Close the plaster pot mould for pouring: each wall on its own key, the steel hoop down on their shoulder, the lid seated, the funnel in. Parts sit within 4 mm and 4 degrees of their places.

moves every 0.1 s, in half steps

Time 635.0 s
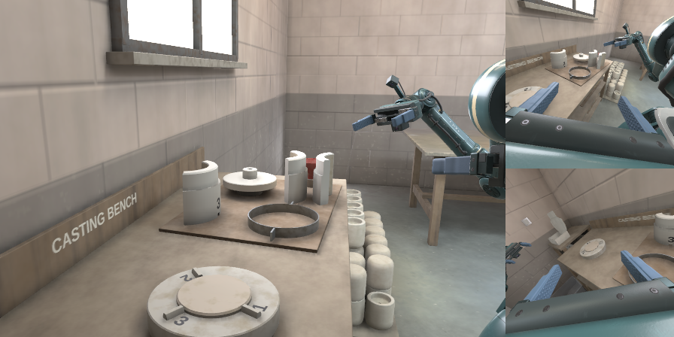C513 R580529506424522439442520579110e673567519 L581529388478524595597513520110e641567309

hold
R500494500 L500496500
R500482500e500482500 L500482500e500482500
R500466500e502464499 L500466500e500464500
R500454500e498456501 L500454500e497454499
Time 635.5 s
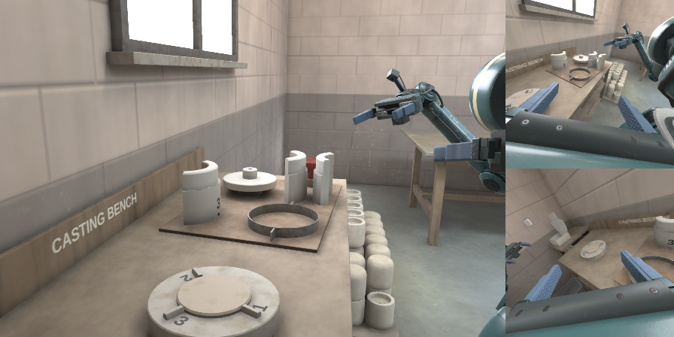C513 R580523506424522439442520579110e673563519 L581523388478524595597513519110e640563309

R500450500e497456507 L500450500e494454499
R500454500e498456504 L500454500e496456498
R500458500e500458500 L500458500e500458500
R500458500e500458500 L500458500e501458502
R500464500e501460494 L500464500e507462503
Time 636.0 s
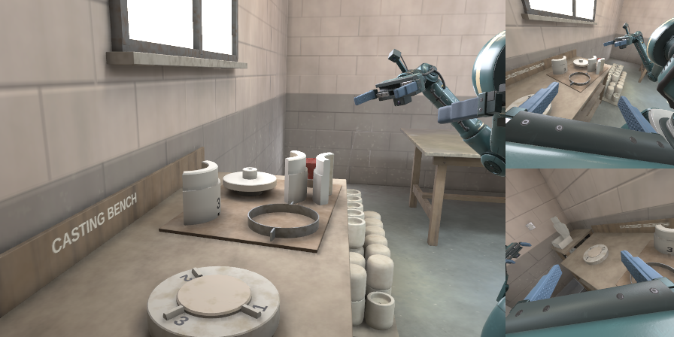C513 R580511506424522439442520579110e673551520 L581511388478524595597513519110e639551308

R500480500e504472491 L500480500e509472504
hold
hold
hold
hold
hold
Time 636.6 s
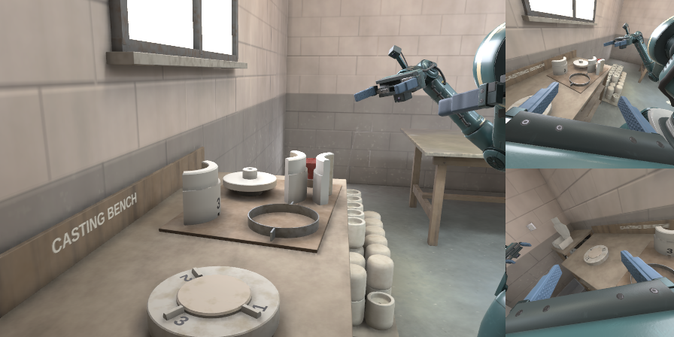C513 R580509506424522439442521579110e673548519 L581509388478524595597513519110e641547309

B501499498
B502496493
B505492487
B507488479
B510485472
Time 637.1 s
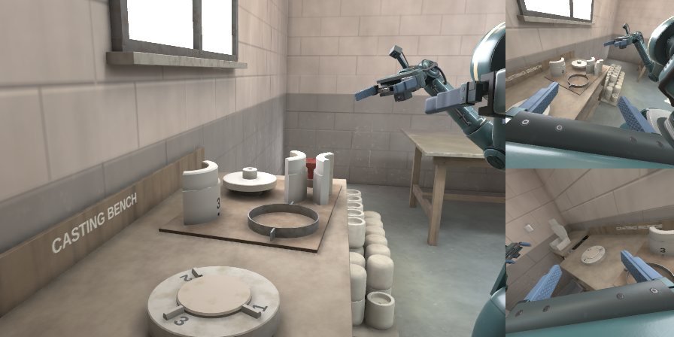C513 R581509512422522442445520581110e675548521 L577509394482524595598513516110e634547312

B512481465
B514477459
B516473453
B517470447
B518468443
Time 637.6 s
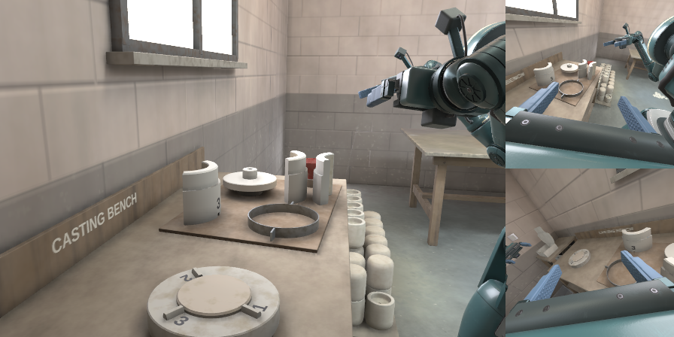C513 R588509536413522455459520589110e683548530 L566509421497524597599513500110e609547331

B520466439
B521464436
B522462433
B522461431
B522460430
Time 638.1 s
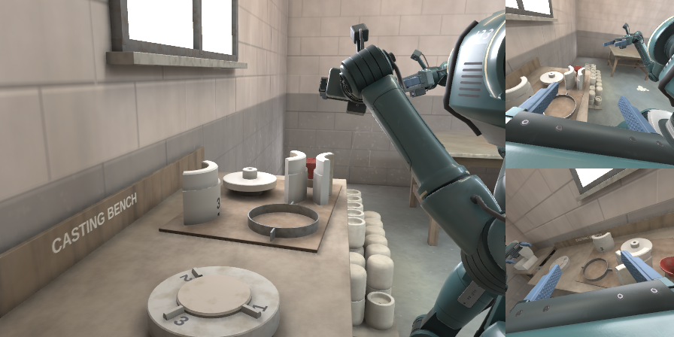C513 R607509570405522478482520596110e697548541 L557509464521524595596512475110e576547366

B522460430
B522460430
B522461431
B522463434
B521465437
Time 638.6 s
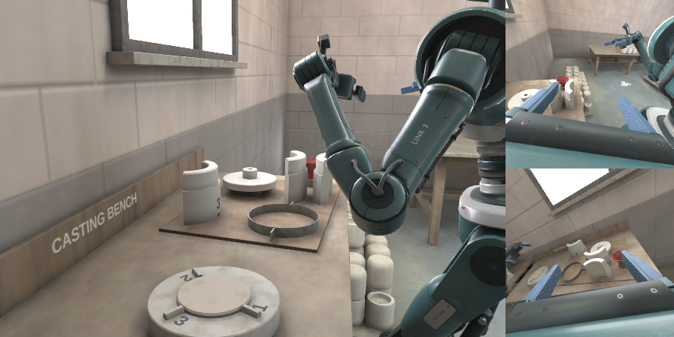C513 R635509600402522503508521598110e714548549 L559509510545524586586512451110e553547411

B519466440
B518468444
B517471449
B515475454
B513478460
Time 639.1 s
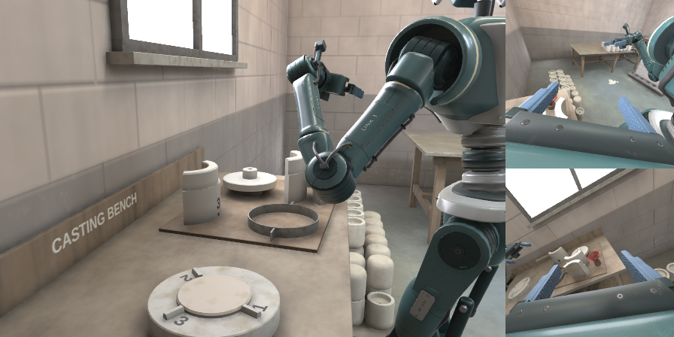C513 R662509618405522523527521594110e729548551 L569509545562524575575512435110e543547449

B512481466
B510485473
B507489480
B504493488
B502497495
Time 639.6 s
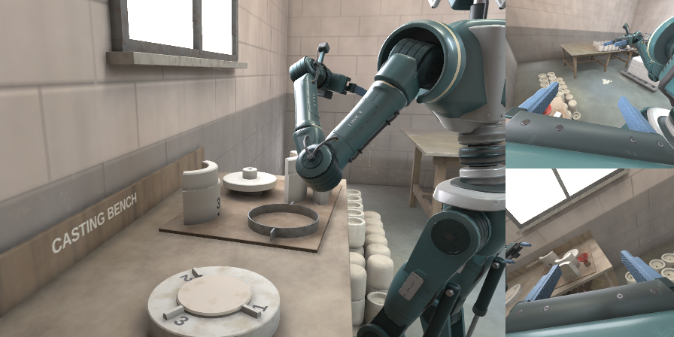C513 R675509624408522532536521591110e736548551 L576509560568524569568513428110e541547467

hold
hold
hold
hold
L496510509493496504460
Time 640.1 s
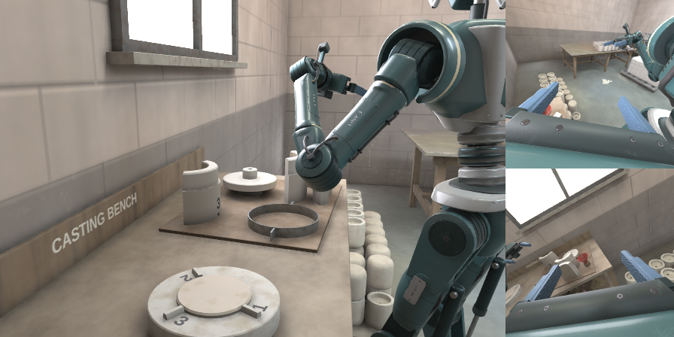C513 R675509624408522532536521591110e736548551 L576509561568524569568513428110e541547467

L493522519487490510460
L488532526482486513460
L487540532479484515460
L481544535475480517460
L481548535473480517467
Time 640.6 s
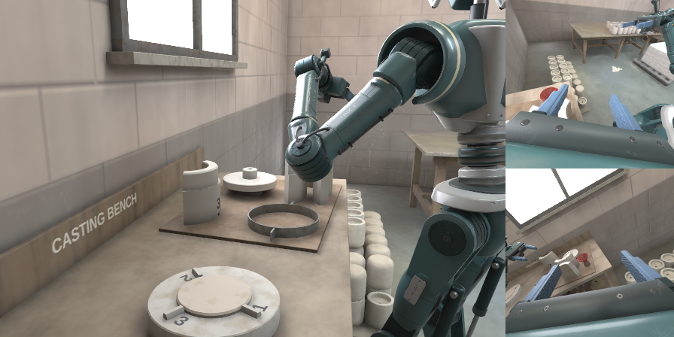C513 R675509624408522532536520591110e736548551 L573518568555544571576510435072e535542471

L481552535473480517500
L483554534473480517500
L482556532470480516500
L482560532469480514500
L482564532470480512500e505504553
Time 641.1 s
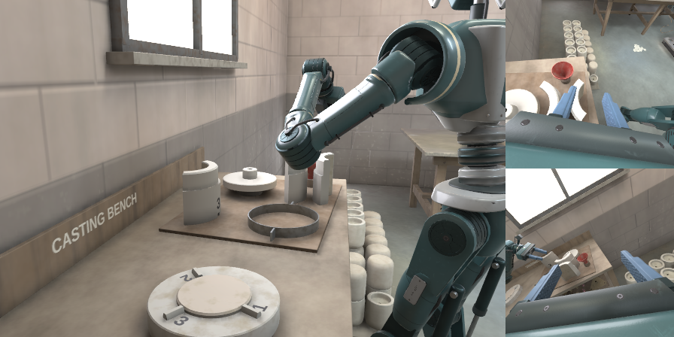C513 R675509624408522532536520591110e736548551 L568534577534569564586505449048e531538483

L484566531471480511500
L486568530470480512500
L485568528469480510500
L486566527472482508500
L489560523476484507500
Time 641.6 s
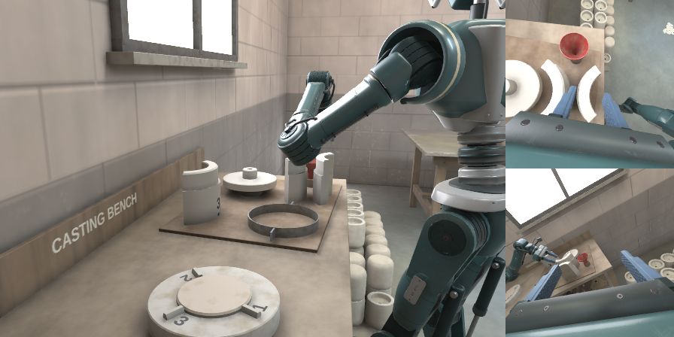C513 R675509624408522532536520591110e736548551 L564552586517587547593501464048e533539497

L491550515482488504500
L495538510488492503500
L496524505
L499512503498498501500
hold
